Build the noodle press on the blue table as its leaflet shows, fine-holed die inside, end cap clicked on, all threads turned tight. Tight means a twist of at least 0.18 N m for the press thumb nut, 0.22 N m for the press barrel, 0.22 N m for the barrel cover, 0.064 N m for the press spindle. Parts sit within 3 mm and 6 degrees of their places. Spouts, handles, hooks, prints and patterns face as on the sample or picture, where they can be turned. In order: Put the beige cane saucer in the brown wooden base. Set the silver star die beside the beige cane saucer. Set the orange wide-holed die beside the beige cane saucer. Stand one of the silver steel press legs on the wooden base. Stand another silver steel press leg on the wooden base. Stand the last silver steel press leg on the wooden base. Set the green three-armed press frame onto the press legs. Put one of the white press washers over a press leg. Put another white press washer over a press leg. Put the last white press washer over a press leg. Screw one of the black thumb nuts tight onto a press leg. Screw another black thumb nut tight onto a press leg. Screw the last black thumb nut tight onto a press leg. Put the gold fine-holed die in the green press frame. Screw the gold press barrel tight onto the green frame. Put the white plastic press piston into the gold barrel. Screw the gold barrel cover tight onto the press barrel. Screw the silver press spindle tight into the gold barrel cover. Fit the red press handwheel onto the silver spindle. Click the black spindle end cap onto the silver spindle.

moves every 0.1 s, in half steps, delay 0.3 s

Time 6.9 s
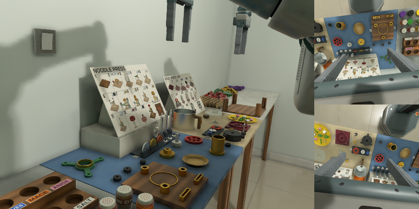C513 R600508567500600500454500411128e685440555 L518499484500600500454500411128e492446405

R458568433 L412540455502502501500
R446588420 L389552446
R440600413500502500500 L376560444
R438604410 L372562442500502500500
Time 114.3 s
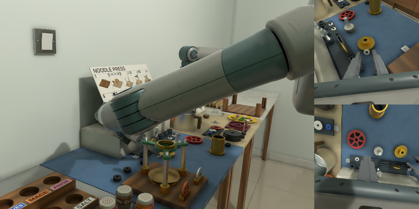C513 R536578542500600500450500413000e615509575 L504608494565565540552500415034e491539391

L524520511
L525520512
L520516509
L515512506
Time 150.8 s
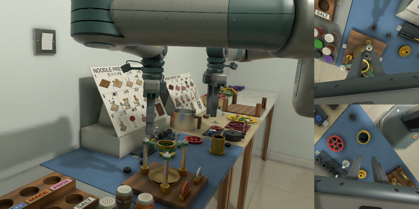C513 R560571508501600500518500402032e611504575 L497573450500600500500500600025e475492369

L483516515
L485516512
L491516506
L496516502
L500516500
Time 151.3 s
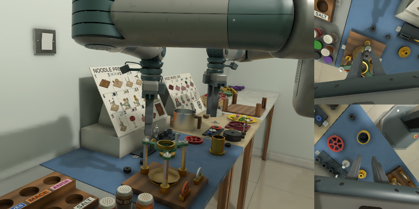C513 R560571508501600500518500402032e611504575 L496574452501600500500500600025e475493370

L503514499
L503512499
L501510498
L501508498
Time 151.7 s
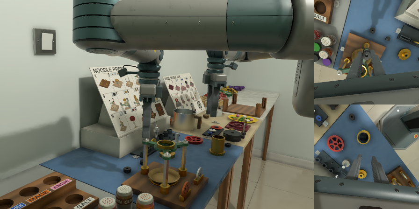C513 R560571508501600500518500402032e611504575 L495577453500600500500500600025e475495371

hold
hold
hold
L501506498500516500500
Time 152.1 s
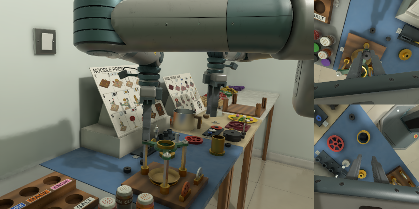C513 R560571508501600500518500402032e611504575 L495579453500600500500500600025e475495371

L501506498502538501500
L501506498502576501500
L502506497502612501500
L501506498500638500500
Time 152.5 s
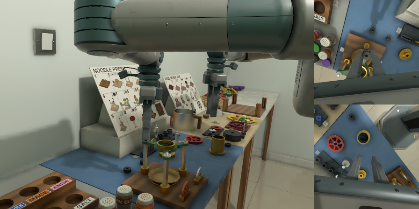C513 R560571508501600500518500402032e611504575 L495579453500600500501500600025e475495372

L501506498500652500500e499490504
L501506498500656500500
L502506497500658500500
L502506497502658501500
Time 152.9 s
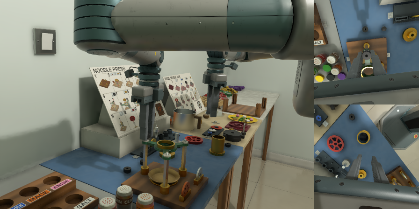C513 R560571508501600500518500402032e611504575 L495579453500600500547500588025e475495372

L502506497500658500500e501496503
L501506498500658500500
L501506498500658500500
L501506498500658500500e499492504
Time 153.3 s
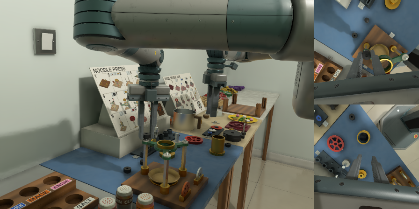C513 R560571508501600500518500402032e611505575 L495579453500600500599500515025e475493372

L501506498500658500500
L499506497500658500500
L499506497500658500500
L499506497500658500500e499496502
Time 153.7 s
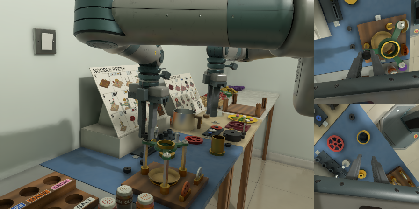C513 R560571508501600500518500402032e611504575 L495579453500600500578500437025e475492373

L499506497500658500500
L501506498500660500500
L501506498500660500500
L501506498500658500500e501496503
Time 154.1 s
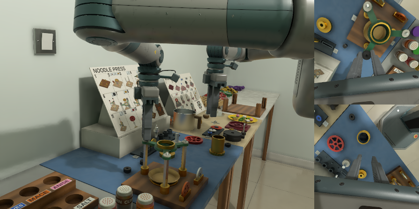C513 R560571508501600500518500402032e611504575 L495579453500600499506499400025e475490373

L501506498500658500500
L501506498500658500500
L501506498502652501500e501496503
L501506498503612499500
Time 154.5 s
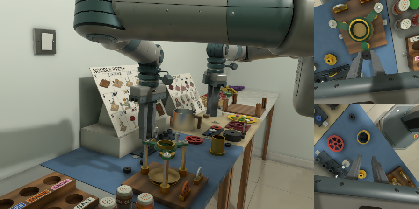C513 R560571508501600500518500402032e611504575 L495579453500600499430499428025e475489373

L501506498503568499500
hold
L501506498
hold
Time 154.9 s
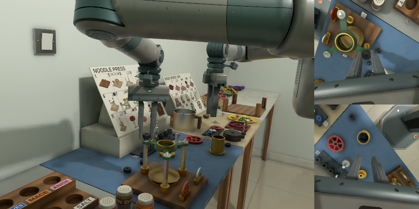C513 R560571508501600500518500402032e611504575 L495579453500600499400500493025e475488374

hold
L501506498500500500511
hold
L501502498
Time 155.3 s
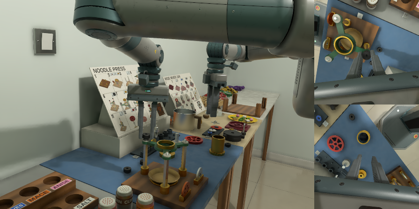C513 R560571508501600500518500402032e611504575 L495579453500600499400500501025e475487374

hold
L502496497502494501500
L502496497502456501500
L501498498502414501500
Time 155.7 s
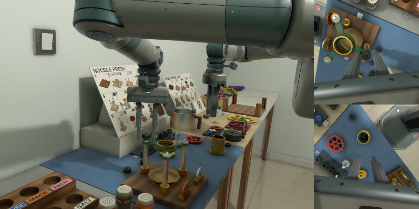C513 R560571508501600500518500402032e611504575 L495580453500600499400500501036e475488374

L501498498500378500500
L501498498501362498500e500506500
L501496498501356498500
L502496497500354500500
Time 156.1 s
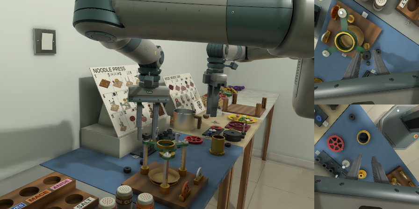C513 R560571508501600500518500402032e611504575 L495580453500600500401500484036e475488374

L502498497500352500500
L502498497500352500500
L501498498500352500500e500508500
L501496498500352500500
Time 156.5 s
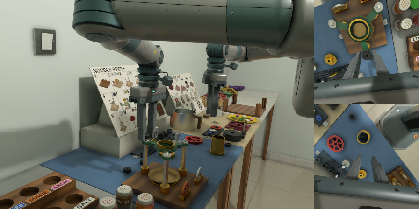C513 R560571508501600500518500402032e611504575 L495579453500600500438500422036e475489373

L501496498500352500500
L501496498502352501500
L501498498502352501500e499506497
L501498498502352501500
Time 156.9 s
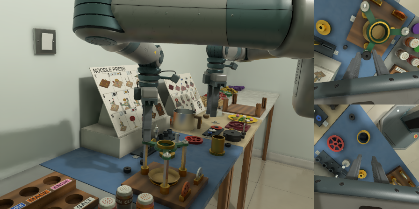C513 R560571508501600500518500402032e611504575 L495579453500600499521499402036e475490373

L501498498500352500500
L501496498500352500500
L501496498500352500500e499510497
L502496497500352500500
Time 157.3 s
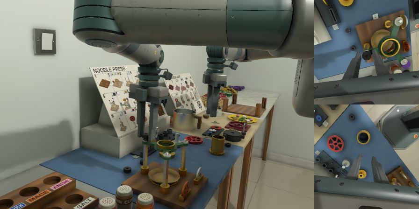C513 R560571508501600500518500402032e611504575 L495579453500600500578500438036e475491373

L502498497502352501500e499504497
L502498497502352501500
L501496498502352501500
L501496498500352500500
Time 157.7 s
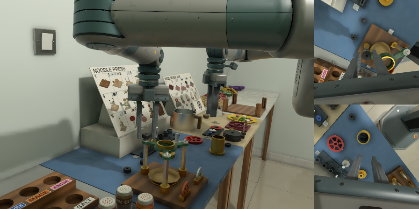C513 R560571508501600500518500402032e611504575 L495579453500600500599500512036e475493372

L501496498501352498500e500508500
L501496498500352500500
L501496498500352500500
L501496498500352500500
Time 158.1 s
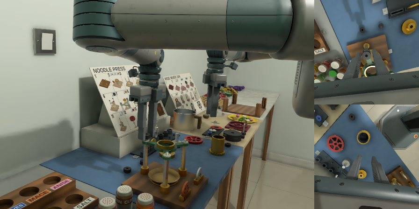C513 R560571508501600500518500402032e611504575 L495578453500600500554500584036e475494372

L501498498500352500500
L501498498500358500500
L501498498500396500500
L502498497500438500500
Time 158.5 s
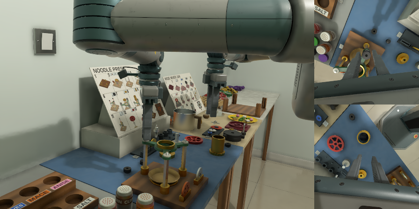C513 R560571508501600500518500402032e611505575 L495578453500600500479500598036e475495372

hold
L502498497500492500464
hold
hold
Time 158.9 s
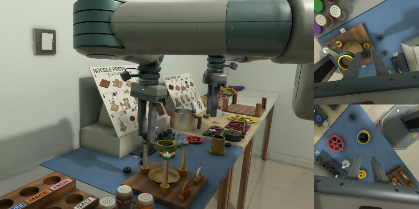C513 R560571508501600500518500402032e611505575 L495578453500600500431500573036e475497371

hold
L501500498500502500500
L501502498500516500500
L501506498500536500500e501498503
L501506498500574500500
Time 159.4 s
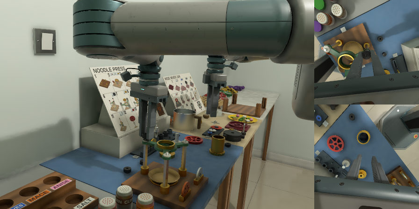C513 R560571508501600500518500402032e611505575 L495578453500600500430500572025e475497371

L501506498500610500500
L501506498500638500500
L501506498500650500500e499490504
L501506498500654500500
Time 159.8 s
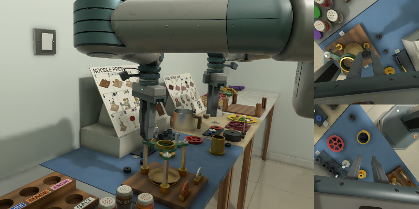C513 R560571508501600500518500402032e611504575 L495578453500600500447500585025e475496371

L501506498500656500500
L502506497502656501500
L502506497502658501500e500492500
L502506497500656500500
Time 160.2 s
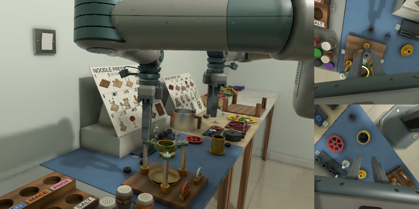C513 R560571508501600500518500402032e611504575 L495578453500600499521501598025e475494372

L501506498500656500500
L501506498500656500500
L501506498500658500500e499494504
L501506498501658498500
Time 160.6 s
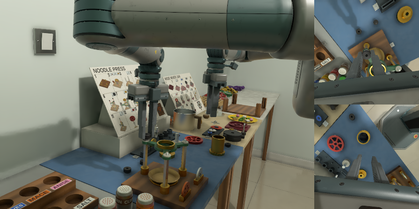C513 R560571508501600500518500402032e611504575 L495578453500600500586500551025e475493372

L501506498500658500500
L501506498500656500500
L501506498500656500500e499498502
L501506498501656498500
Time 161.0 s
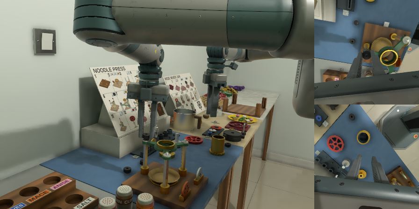C513 R560571508501600500518500402032e611504575 L495578453500600500598500481025e475491373

L501506498501656498500
L501506498500656500500e501498503
L502506497500658500500
L502506497500658500500e499496502
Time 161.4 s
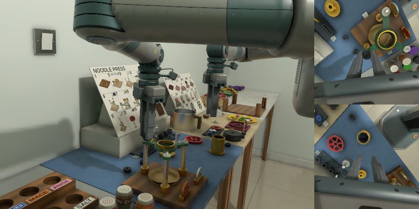C513 R560571508501600500518500402032e611504575 L495578453500600499544499410025e475490373

L502506497500658500500
L502506497500656500500
L501506498500656500500
L501506498500656500500e501496503
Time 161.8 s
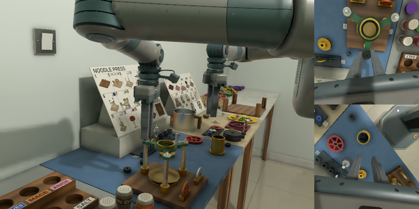C513 R560571508501600500518500402032e611504575 L495578453500600499464499407025e475489373

L501506498500650500500
L501506498500612500500
hold
hold
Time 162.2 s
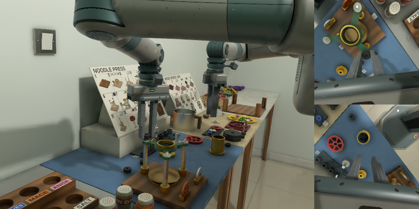C513 R560571508501600500518500402032e611504575 L495578453500600499407500463025e475488374

hold
hold
hold
L502506497500502500511
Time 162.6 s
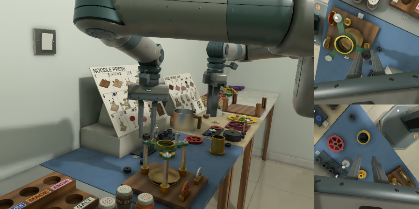C513 R560571508501600500518500402032e611504575 L495578453500600499400500500025e475487374

hold
hold
L501498498
L501496498502492501500
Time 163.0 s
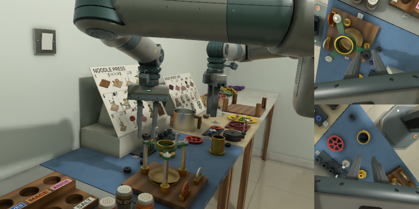C513 R560571508501600500518500402032e611504575 L495579453500600499400500501036e475487374

L501498498502456501500
L501498498503414499500e499504497
L501498498501380498500
L501498498501362498500
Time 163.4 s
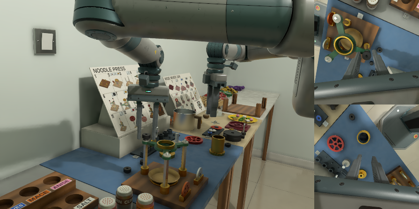C513 R560571508501600500518500402032e611504575 L495579453500600499400500499036e475488374

L502498497500354500500
L502500497500352500500e502508501
L501498498500352500500
L499498497500352500500
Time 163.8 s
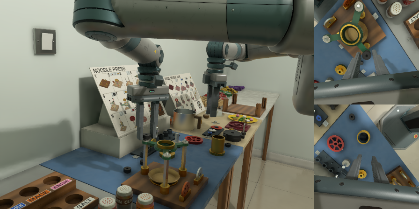C513 R560571508501600500518500402032e611503575 L495579453500600500418500443036e475488373

L501496498500352500500
L502498497500352500500e500506500
L501498498500352500500
L501498498500352500500
